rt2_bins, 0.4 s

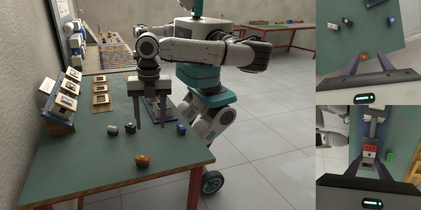R 313 -168 77, 0 0 -100, 100 -4 0, 59. L 455 445 142, -1 -1 -100, -97 24 0, 68. Base. Camera 595 950 508, -27 -83 -49, -95 32 -1

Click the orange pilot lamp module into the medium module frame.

0 128 128 130 128 128 128 132 155 151 85 129 128 75 120 128 128 128
